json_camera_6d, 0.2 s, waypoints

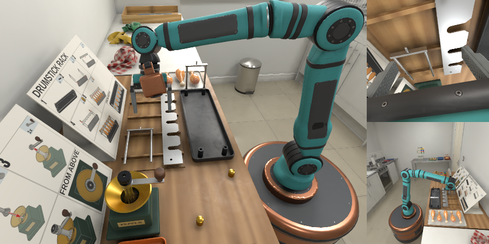R -109 -48 736, 4 96 28, 99 -6 9, 109. Camera 1394, 1 -76 -65
{"arm": {"position": [-0.109, -0.048, 0.736], "rotation": [-0.109, -0.277, 0.955, 0.993, -0.064, 0.095], "gripper": 0.109}}

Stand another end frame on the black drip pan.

{"arm": {"position": [-0.137, -0.019, 0.723], "rotation": [-0.099, -0.078, 0.992, 0.994, -0.064, 0.094], "gripper": 0.109}}
